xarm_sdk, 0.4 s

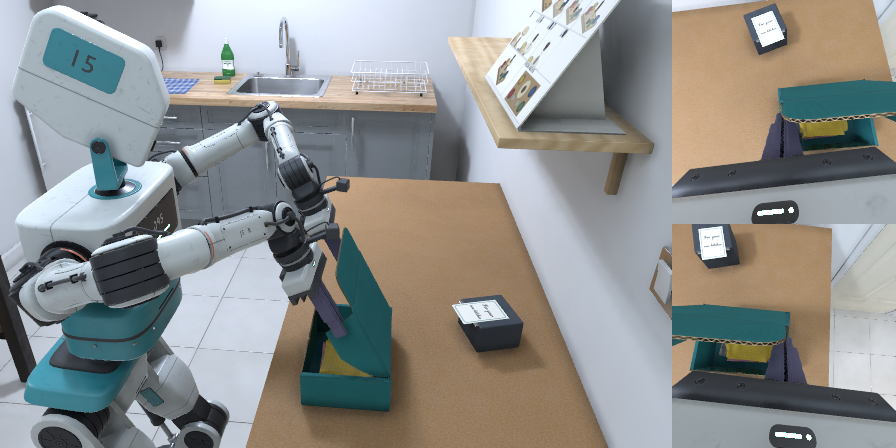R 538 -113 1000, 46 0 -89, -4 -100 -2, 2. L 536 107 1000, 45 1 -89, 5 -100 2, 2. Base. Camera 619 -949 1673, -9 88 -47, 99 11 0
right.set_servo_cartesian([537.7, -112.7, 999.5, -178.5, -27.0, -3.0])
right.set_gripper_position(14)
left.set_servo_cartesian([536.3, 107.3, 1000.1, 178.7, -26.9, 3.6])
left.set_gripper_position(14)
base.move(0.0, 0.0, 0.0)

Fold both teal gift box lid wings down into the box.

right.set_servo_cartesian([513.3, -113.5, 973.8, -177.8, -39.2, -3.5])
right.set_gripper_position(20)
left.set_servo_cartesian([512.4, 107.2, 973.9, 177.9, -39.1, 4.3])
left.set_gripper_position(20)
base.move(0.1, 0.0, 0.0)
